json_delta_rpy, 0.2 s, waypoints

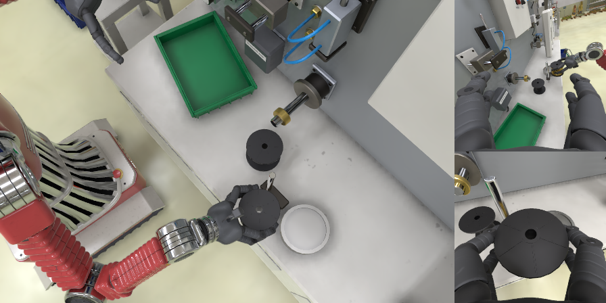R 500 -542 128, 81 -16 -56, -19 -98 0, 82, tips 18 -51 146, 18 47 146, -18 48 146, -18 -44 146. L 489 -112 390, 41 -87 -27, -90 -34 -26, 126, tips 18 74 147, 18 -74 147, -18 -74 147, -18 74 147. Camera 381 -632 1057, 15 26 -95, 81 -59 -4

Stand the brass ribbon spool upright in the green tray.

{"right": {"position": {"x": -7.2, "y": 52.9, "z": -0.7}, "rotation": {"roll": 0.0, "pitch": 0.1, "yaw": 7.1}, "grip": 0.54, "thumb": {"thumb_x": 0.1, "thumb_y": 23.8, "thumb_z": -1.6}, "index": {"index_x": 0.0, "index_y": -35.0, "index_z": -5.8}, "middle": {"middle_x": 0.0, "middle_y": -37.8, "middle_z": -7.0}, "ring": {"ring_x": 0.0, "ring_y": 34.1, "ring_z": -7.0}}, "left": {"position": {"x": -0.3, "y": 0.7, "z": 0.1}, "rotation": {"roll": 0.0, "pitch": -0.1, "yaw": 0.0}}}
